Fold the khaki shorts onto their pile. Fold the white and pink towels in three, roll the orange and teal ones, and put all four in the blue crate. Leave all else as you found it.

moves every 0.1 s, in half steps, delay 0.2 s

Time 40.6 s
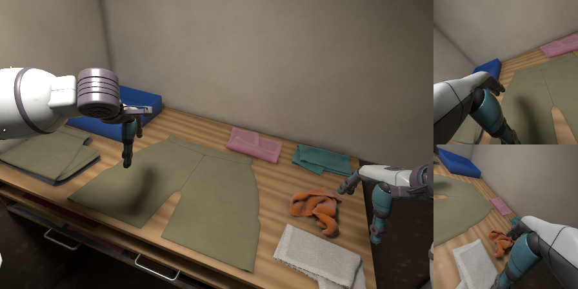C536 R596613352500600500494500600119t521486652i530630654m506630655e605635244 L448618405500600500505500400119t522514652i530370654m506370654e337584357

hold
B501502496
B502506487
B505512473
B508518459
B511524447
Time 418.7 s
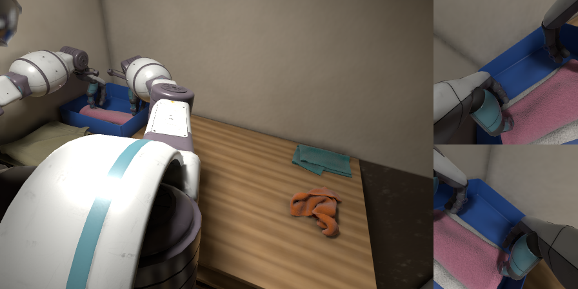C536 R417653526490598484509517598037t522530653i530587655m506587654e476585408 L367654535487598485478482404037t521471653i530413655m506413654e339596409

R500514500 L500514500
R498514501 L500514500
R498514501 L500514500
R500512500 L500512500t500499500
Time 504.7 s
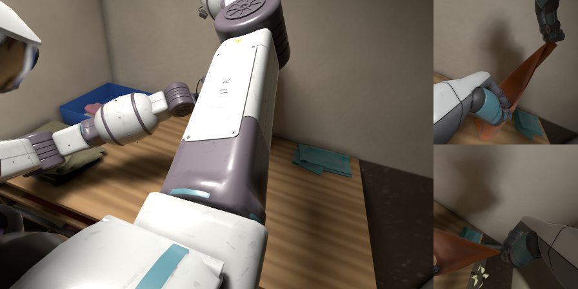C536 R545554472550568446573500568000t521555652i530570654m506557653e519527372 L534609455589545492490500400000t522454654i531436655m508440654e379626401

R503502500509494506500 L470494524504506509500e470462516
R506498501511494505500 L468490530505506511500e468454518
R504498502512494506500 L464486533505508511500
R504500502513492508500 L464484533506508513500
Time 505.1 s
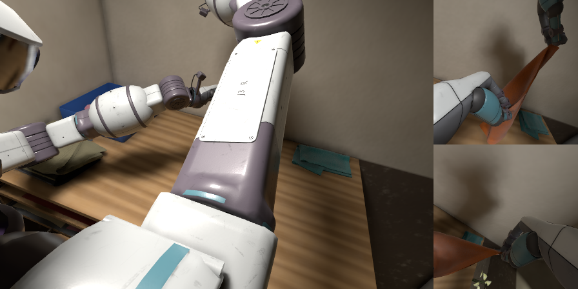C536 R546553473550572452570498571000t521556652i530570654m506557653e526526370 L529608459586550490487503401000t522454654i531436655m508440654e375621403

R503502500513492508500 L464486533508506514500
R504502499513492508500 L467484533508504514500
R506502501513492508500 L469484532508504514500
R506500501515492507500 L467480533508506514500
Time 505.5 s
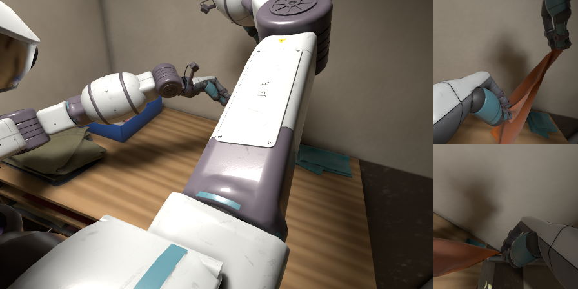C536 R546554473549578462566494575000t521556652i530570654m506557653e535524366 L521605466581558489482506402000t522454654i531436655m508440654e369612406

R504502502515492507500 L469480532508506514500e485454513
R504504502514492510500 L470478534509504516500
R504504502514490510500 L471474535510504515500
R507504500514490510500 L473472534510504515500
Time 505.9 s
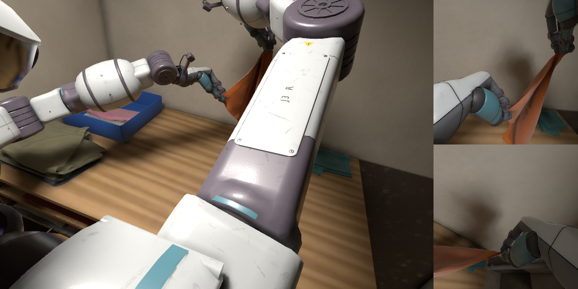C536 R547554474548583472562490578000t521556652i530570654m506557653e544523362 L515602472575566489478509403000t522454654i531436655m508440654e366604409

R506506498514492510500e544498472 L474472533512504516500
R504506499514490510500 L476468532512502516500
R504504502516490508500 L476468532512502516500
R506502501517490510500 L479466529512502516500
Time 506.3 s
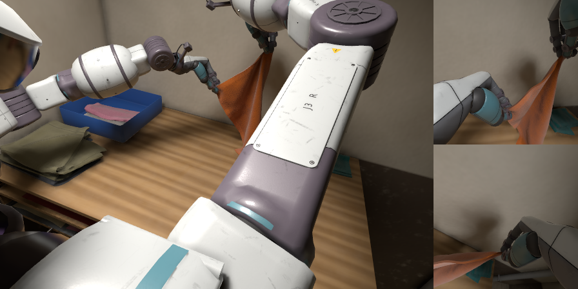C536 R548556475543589485557486581000t521556652i530570654m506557653e554524357 L508596480566575494474515405000t522454654i531436655m508440654e365596411

R506504501515490511500 L480466527513500518500
R507508500515488511500 L482464527513500518500e504456509
R508506501515488511500 L484458526513500518500
R508504501515488511500 L486454525514500517500
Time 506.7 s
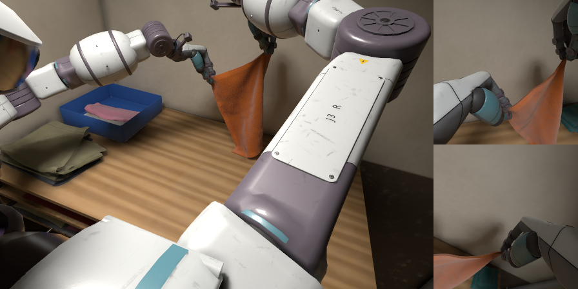C536 R549557476538593499552480583000t521556652i530570654m506557653e562526351 L503590487556583500471520406000t522454654i531436655m508440654e365588413

R507506500514488512500 L487458524514500517500
R506508501514486512500 L489458523514500517500
R507506503515486511500 L495456521514500517500m499511494
R508506501515486511500 L498456518514500517500
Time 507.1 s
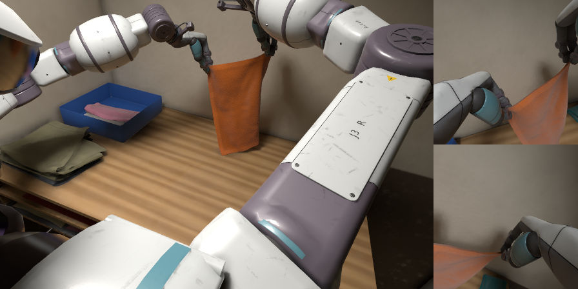C536 R550558477530595512546475585000t521556652i530570654m506557653e571529345 L500581492545589508468525409000t522454654i531436655m508440654e367580415

R508506501516486513500 L500456514514500517500
R510508500514486512500 L500456514514498517500e518458504
R508508501514486512500 L502456513516496516500m503508495e518458504
R507504503514486512500 L501458512515496514500
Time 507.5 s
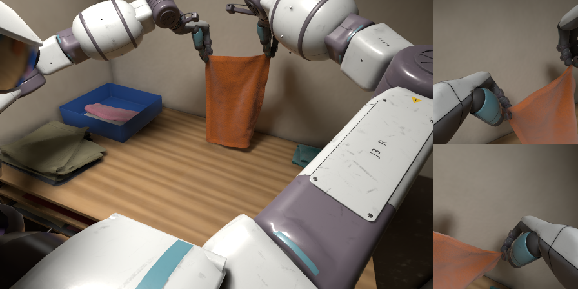C536 R551560478520595524539469587000t521556652i530570654m506557653e579535339 L499572496534592518465530411000t522453654i531436656m504443653e371572417

R507512503513488511500 L501466509512498514500
R505506504510490507500 L501470509510498510500
R504504502507492507500 L503476508510498507500
R501504502506494505500 L502486503506498505500
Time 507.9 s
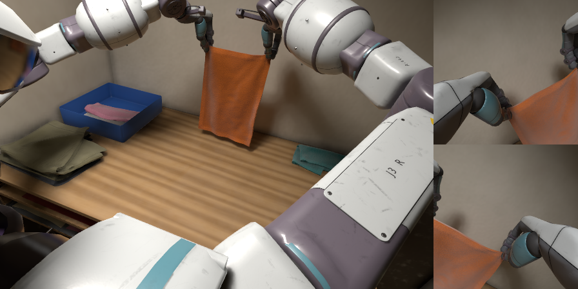C536 R552561479510593534534465587000t521556652i530570654m506557653e585540334 L498564499525593527463535414000t523453654i531436656m507441654e375565418

R503502500504496502500 L501490502
L500494500501500502500
hold
hold
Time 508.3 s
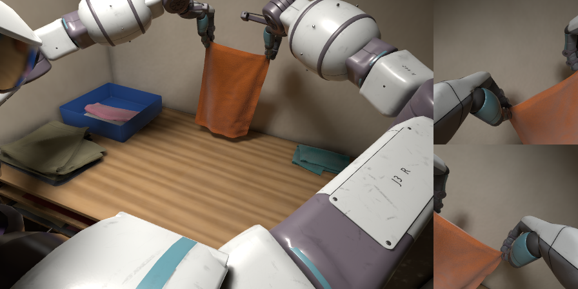C536 R552561479506592537531462587000t521556652i530570654m506557653e588543332 L499561500521593531463537415000t523453654i531436655m507441654e377562418

hold
hold
hold
hold
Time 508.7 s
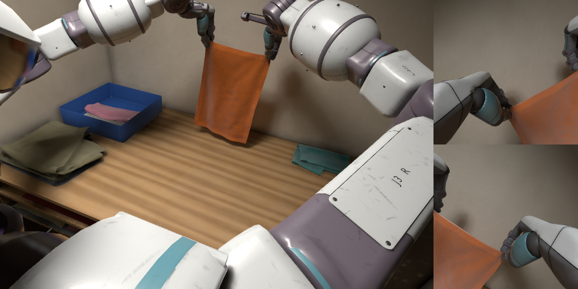C536 R552561479506593537531462587000t521556652i530570654m506557653e588543332 L499561500521593531463537415000t523453654i531436655m507441654e377562418

hold
hold
hold
hold
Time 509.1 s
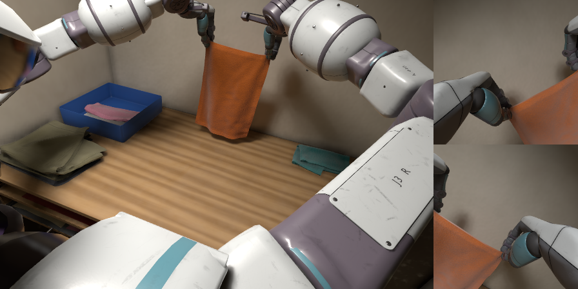C536 R552561479506593537531463587000t521556652i530570654m506557653e588543332 L499561500521593531463537415000t523453654i531436655m507441654e377562418

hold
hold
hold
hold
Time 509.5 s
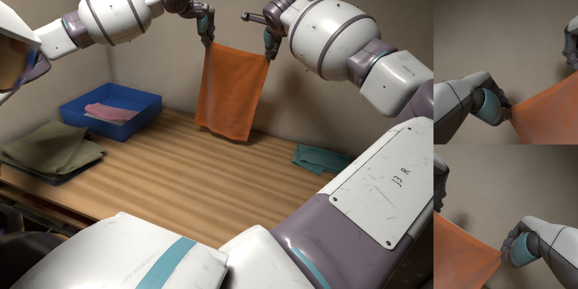C536 R552561479506593537531463587000t521556652i530570654m506557653e588543332 L499561500521593531463537415000t523453654i531436655m507441654e377562418

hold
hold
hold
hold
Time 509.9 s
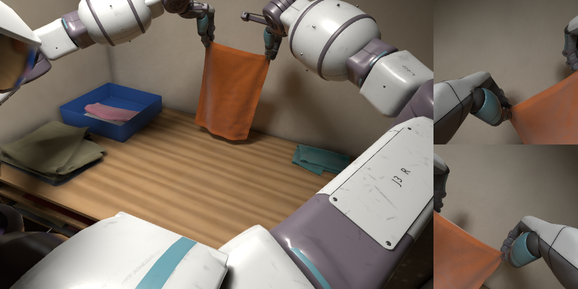C536 R552561479506593537531463587000t521556652i530570654m506557653e588543332 L499561500521593531463537415000t523453654i531436655m507441654e377562418

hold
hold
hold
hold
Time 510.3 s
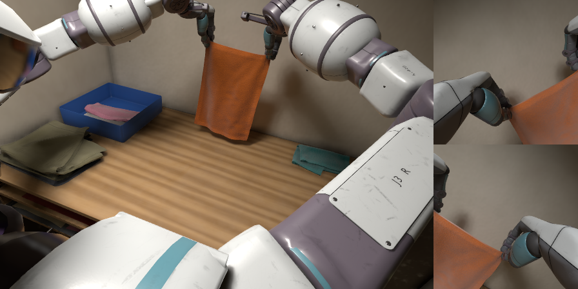C536 R552561479506593537531463587000t521556652i530570654m506557653e588543332 L499561500521593531463537415000t523453654i531436655m507441654e377562418

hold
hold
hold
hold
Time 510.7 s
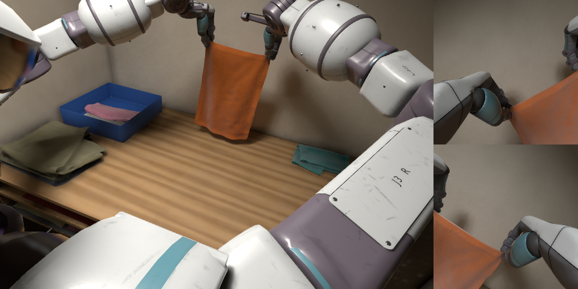C536 R552561479506593537531463587000t521556652i530570654m506557653e588543332 L499561500521593531463537415000t523453654i531436655m507441654e377562418

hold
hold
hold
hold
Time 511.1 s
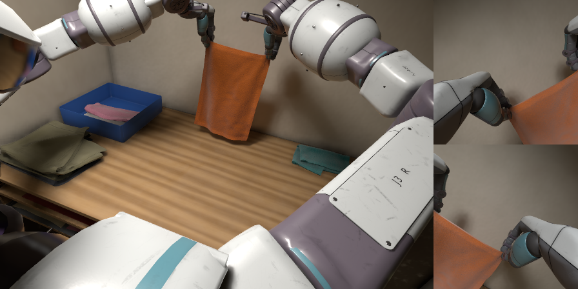C536 R552561479506593537531463587000t521556652i530570654m506557653e588543332 L499561500521593531463537415000t523453654i531436655m507441654e377562418

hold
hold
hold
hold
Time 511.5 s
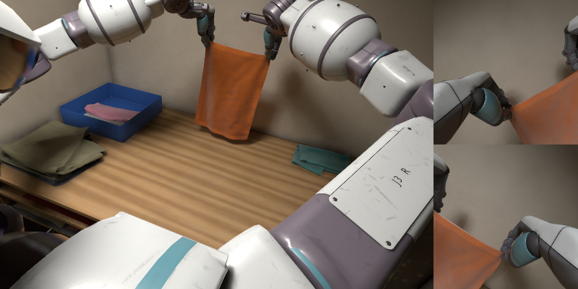C536 R552561479506593537531463587000t521556652i530570654m506557653e588543332 L499561500521593531463537415000t523453654i531436655m507441654e377562418

R500502500 L500502500
R500506500 L500506500
R499512498 L499512498
R498516497e504502495 L498516497
R498520494e505504494 L497522495
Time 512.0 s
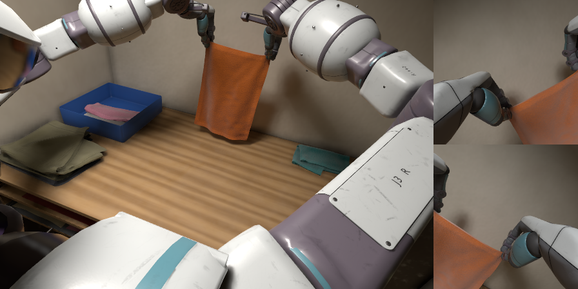C536 R552562479506593537531462587000t521556652i530570654m506557653e588543332 L499562500521593531463537415000t523453654i531436655m507441654e377562418

R497522492e507508493 L497524492
R495528489e509512491 L497526490
R495528489e509514491 L496526488
R494526485e511512487 L494526485
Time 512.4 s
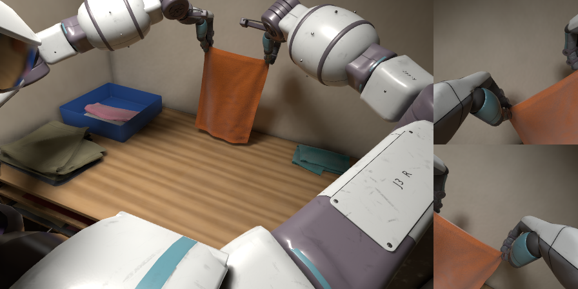C536 R552566478506592537531462587000t521556652i530570654m506557653e589545331 L498566499521593531463537415000t523453654i531436655m507441654e376565418

R492528479e513512484 L492528481
R490528473e513510484 L489528474
R487528468 L487528468
R485532464 L486532463
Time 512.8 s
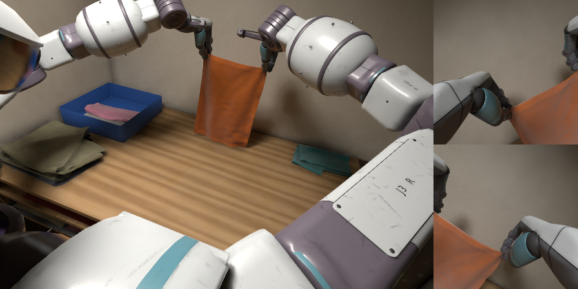C536 R551572475506592538531462587000t521556652i530570654m506557653e591547329 L497572496521593531463537415000t523453654i531436655m507441654e372568417

R486532463 L485532464e470514492
R486530466498498501500 L489530466e473510492
R487532468 L487534468e475512493
R487538468 L487538468
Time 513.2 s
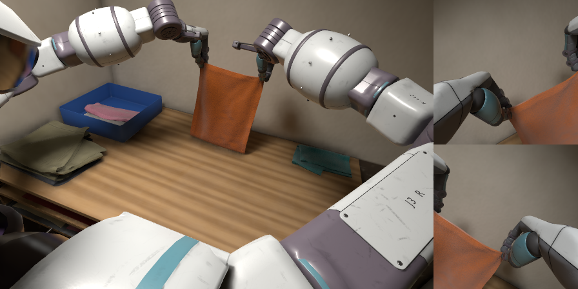C536 R548578468506592538531462587000t521556652i530570654m506557653e595550324 L494578489521592532463538415000t523453654i531436655m507441654e366572416

R487536468498500501500 L487534468498500501500
R487534468497500502500 L487532468497500502500
R487536468494500502500e508508487 L489536466494500502500
R487536468e508506487 L488536469
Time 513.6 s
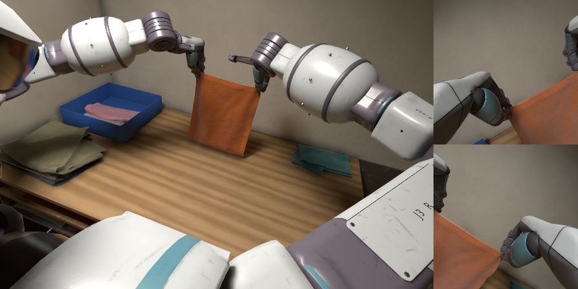C536 R545585461506593537531463588000t521556652i530570654m506557653e597554320 L491585482521593531463537415000t523453654i531436656m507441654e361575414

R487536468496500501500e506508488 L487536468496500501500
R487538468494500502500e508512487 L487538468495500503500
R487534468494500502500e506510488 L487534468495500503500
R487538468495500503500e506512488 L487538468494500502500
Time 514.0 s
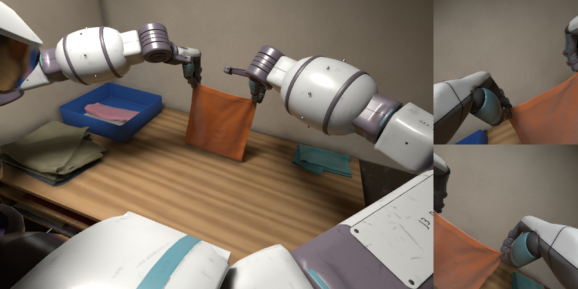C536 R542593454505594535531466589000t521556652i530570654m506557653e599556317 L489593475520594529463534414000t523453654i531436656m507441654e357579412

R488536469495500503500 L486536470494500502500
R487538468494500502500 L488538469495500503500
R487536468494500502500 L488536469495500503500
R488536469494500502500 L488536469494500502500e485506493
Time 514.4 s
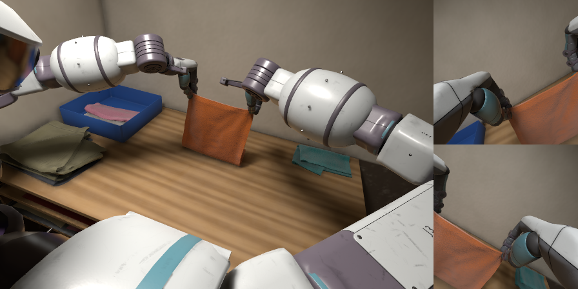C536 R540600448504595532532469589000t521556652i530570654m506557653e601558314 L486599469519595526463531413000t523453654i531436655m507441654e353581410

R488536469494500502500 L488538469492500503500
R488536469494500502500 L488534469
R488534469494500502500 L488534469495500503500
R488534472494500502500e503506493 L489534471495500503500
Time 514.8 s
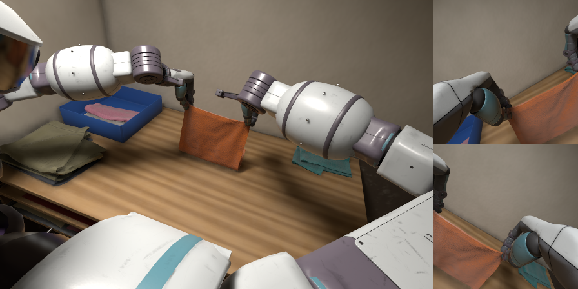C536 R537608441502596528532473591000t521556652i530570654m506557653e602562312 L484608462518596522462528412000t523453654i531436655m507441654e350584409

R488532472e505506489 L489534471494500502500
R488534472494500502500e503508493 L489534471494500502500
R488536469494500502500e503512493 L488536472495500503500
R489534471494500502500e503512493 L488536472495502503500
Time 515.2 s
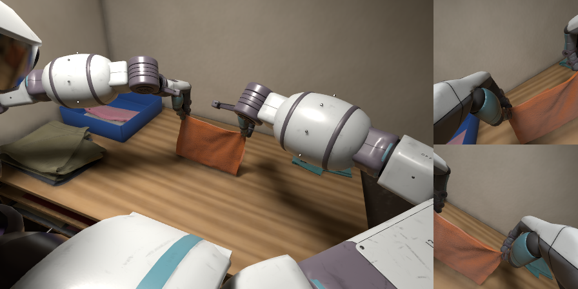C536 R534616434501597525532476592000t521556652i530570654m506557653e603564310 L481616455516597519462524411000t523453654i531436655m507441654e347586407

R489532471494500502500e505512489 L489534471494502502500
R488532472494500502500e503510493 L489530471494500502500
R488534472494500502500e504512492 L489532471494500502500
R489534471494500502500e504514492 L488534472495500503500
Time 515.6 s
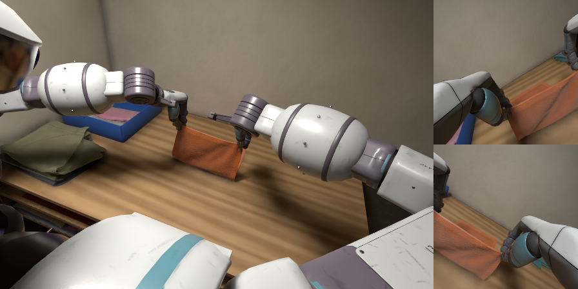C536 R532623428500598521533481592000t521556652i530570654m506557653e604566308 L479623449514598515461520410000t523453654i531436655m507441654e345589405

R490532473494500502500e505512489 L489532474495500503500
R489532474494500502500e503510493 L490532473494500502500
R489532474494500502500e503510493 L490534473494500502500
R488534472494500502500e503512493 L490536473492500503500
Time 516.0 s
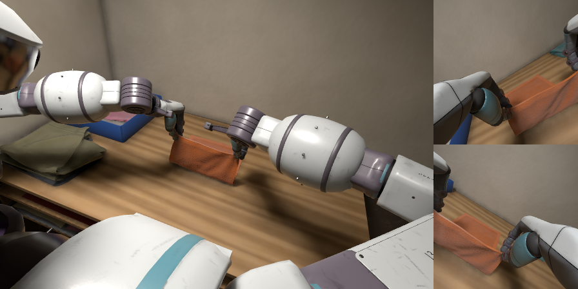C536 R530629422499599517533484593000t521556652i530570654m506557653e605569306 L476629443513598512461516409000t523453654i531436655m507441654e343591404

R489530474495500503500e503510493 L490528475495500503500
R490528475495500503500 L490528475495500503500
R492526479494500502500 L492528479495500503500
R495516486 L495516486
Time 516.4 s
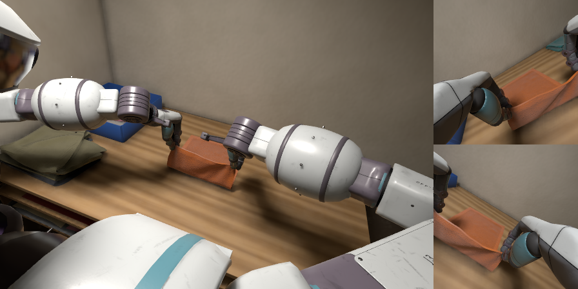C536 R527637416497599513533489594000t521556652i530570654m506557653e605571305 L474636437511599508461512409000t523453654i531436655m507441654e341593402

R496512491 L496510491
L497506495497500500500
hold
hold
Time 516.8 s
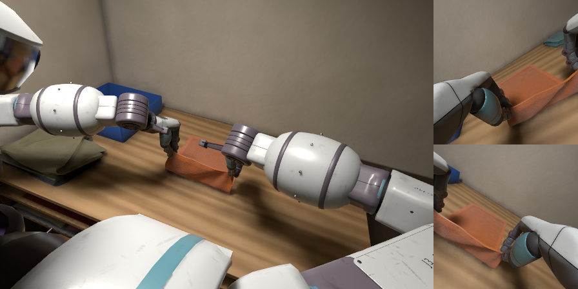C536 R526641412496599511533491594000t521556652i530570654m506557653e605573304 L473641433510599506460509409000t523453654i531436655m507441654e340595401

hold
hold
hold
hold
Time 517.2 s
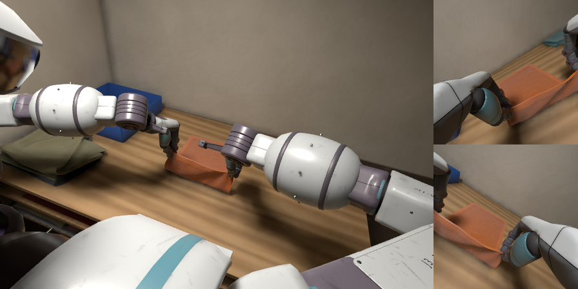C536 R526641412496599511533491594000t521556652i530570654m506557653e605573304 L472641433510599505461508408000t523453654i531436655m507441654e340595401

hold
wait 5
R498502497 L499502498
R498504494 L497504492
R496508488 L494506485
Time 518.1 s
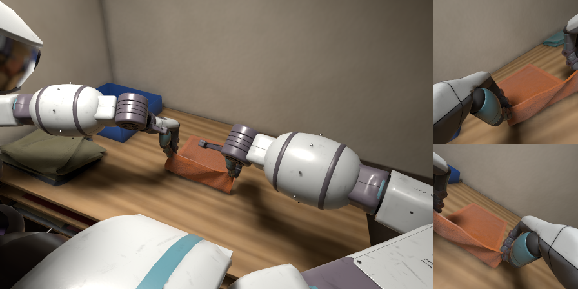C536 R526641412496599511533491594000t521556652i530570654m506557653e605573304 L472641433510599505461508408000t523453654i531436655m507441654e340595401

R494510485498500501500 L491510480498500501500e492496496
R493512483496500501500 L488514476497500502500
R493514483494500502500 L490514475495500503500
R492518486491500504500 L492518479491500504500
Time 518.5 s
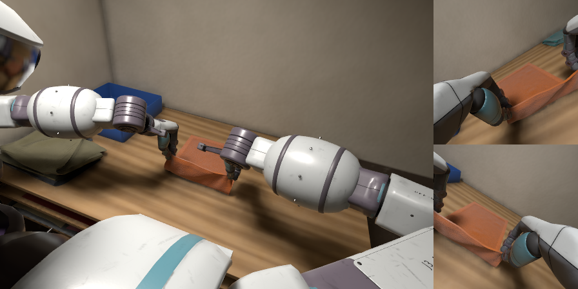C536 R525643410496599510533492594000t521556652i530570654m506557653e605574303 L471642430510599504461508408000t523453654i531436655m507441654e339596401

R495518489491500504500 L493518483489500505500
R498518494488500504500 L495518489489500505500
R499518496488500504500 L494518492489500505500
R500518500486500505500 L496518498486500505500
